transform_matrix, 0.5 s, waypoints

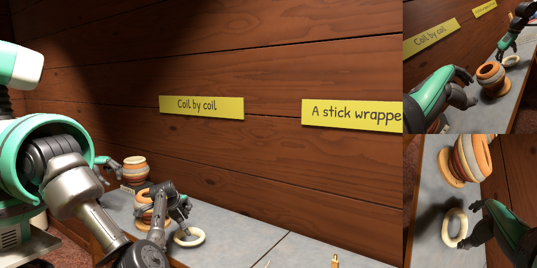R 459 -224 65, 34 -30 -89, 70 71 3, 90, tips 15 -6 124, 24 99 125, 6 99 125, -10 40 66, -21 39 59. L 433 118 177, 26 -40 -88, -60 64 -48, 36, tips 15 -21 124, 24 -72 126, 7 -72 125, -10 -41 65, -21 -39 59. Base. Camera -281 -829 584, 80 56 -20, 57 -82 -4
right matrix: -0.627 0.699 0.344 0.459 0.631 0.715 -0.302 -0.224 -0.457 0.027 -0.889 0.065; gripper: 0.090; thumb: 0.015 -0.006 0.124; index: 0.024 0.099 0.125; middle: 0.006 0.099 0.125; ring: -0.010 0.040 0.066; little: -0.021 0.039 0.059
left matrix: -0.753 -0.604 0.262 0.433 -0.654 0.640 -0.404 0.118 0.076 -0.476 -0.876 0.177; gripper: 0.036; thumb: 0.015 -0.021 0.124; index: 0.024 -0.072 0.126; middle: 0.007 -0.072 0.125; ring: -0.010 -0.041 0.065; little: -0.021 -0.039 0.059
base: 0.000 0.000 0.000

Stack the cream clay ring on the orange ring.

right matrix: -0.626 0.700 0.343 0.458 0.631 0.713 -0.304 -0.226 -0.458 0.027 -0.889 0.059; gripper: 0.096; thumb: 0.014 -0.015 0.122; index: 0.023 0.110 0.121; middle: 0.006 0.105 0.123; ring: -0.010 0.040 0.073; little: -0.021 0.039 0.062
left matrix: -0.753 -0.603 0.263 0.433 -0.654 0.640 -0.403 0.118 0.075 -0.475 -0.877 0.177; ring: -0.010 -0.041 0.066
